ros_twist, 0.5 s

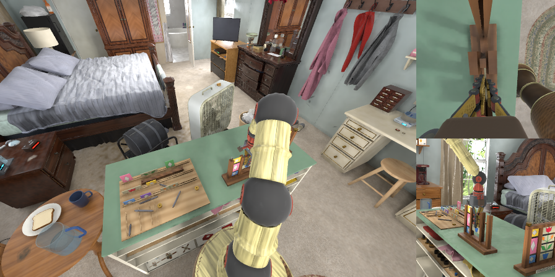R 377 -465 119, -1 0 -100, -97 26 1, 3. Base. Camera 41 133 950, 56 -45 -69, -63 -78 0

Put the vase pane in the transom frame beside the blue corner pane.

twist: {linear: {x: -0.001, y: 0.000, z: -0.063}, angular: {x: 0.00, y: 0.00, z: 0.00}}
gripper: {position: 0.000}
cmd_vel: {linear: {x: 0.000, y: 0.000}, angular: {z: 0.000}}
